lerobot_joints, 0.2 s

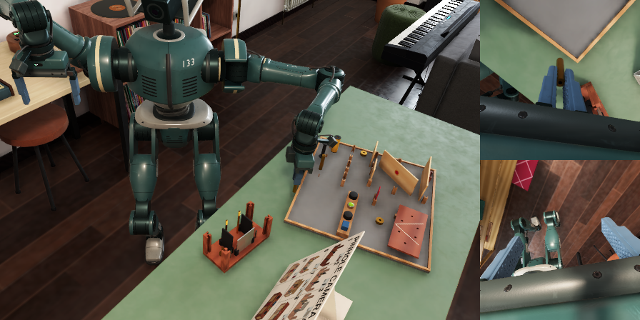R joints -17 140 41 91 -42 100 -148, 393 -276 395, 0 0 -100, 0 -100 0, 110. L joints 97 71 -90 102 -87 96 -63, 434 382 143, -1 0 -100, 100 -6 -1, 10. Torso joints 334. Base. Camera 1298 68 976, -75 12 -65, 10 99 7
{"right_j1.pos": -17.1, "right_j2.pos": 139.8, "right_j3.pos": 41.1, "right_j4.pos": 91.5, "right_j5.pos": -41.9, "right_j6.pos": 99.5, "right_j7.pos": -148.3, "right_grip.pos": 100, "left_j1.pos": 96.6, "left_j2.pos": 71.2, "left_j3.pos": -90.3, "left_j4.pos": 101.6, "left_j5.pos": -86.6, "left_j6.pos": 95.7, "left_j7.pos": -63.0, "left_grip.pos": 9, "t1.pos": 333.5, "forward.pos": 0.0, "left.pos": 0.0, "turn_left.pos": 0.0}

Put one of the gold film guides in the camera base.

{"right_j1.pos": -17.1, "right_j2.pos": 139.8, "right_j3.pos": 41.1, "right_j4.pos": 91.5, "right_j5.pos": -41.9, "right_j6.pos": 99.5, "right_j7.pos": -148.3, "right_grip.pos": 100, "left_j1.pos": 97.3, "left_j2.pos": 62.0, "left_j3.pos": -89.0, "left_j4.pos": 95.9, "left_j5.pos": -85.5, "left_j6.pos": 97.1, "left_j7.pos": -51.9, "left_grip.pos": 0, "t1.pos": 333.6, "forward.pos": -0.1, "left.pos": 0.0, "turn_left.pos": 0.0}
